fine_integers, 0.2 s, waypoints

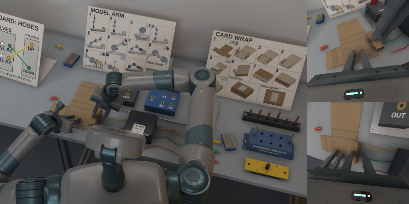R 587 54 41, 11 29 -95, -32 -89 -32, 34. L 597 159 19, 60 -40 -69, -56 -83 -1, 22. Base. Camera -540 -14 1488, 63 -9 -77, -10 -99 4
58691,5438,4051,-27834,4860,-864,3366,59671,15883,1937,25796,-7871,11095,2216,0,0,0

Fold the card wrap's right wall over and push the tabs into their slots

59119,6294,2559,-27737,4865,-754,3066,59595,15856,179,26072,-7933,10577,2221,1,1,1
